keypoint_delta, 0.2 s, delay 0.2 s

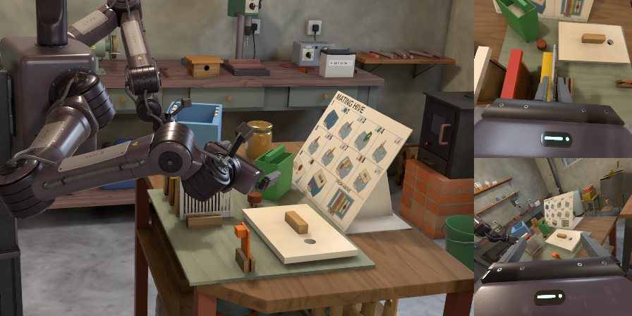R 48 420 1257, 39 15 91, 84 34 -42, 110. L -83 604 1801, 64 74 19, 28 0 -96, 18. Base. Camera 792, 2 31 95, 100 -5 0

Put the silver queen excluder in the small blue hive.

R500500500500500500500500500 L512514503 B500500500
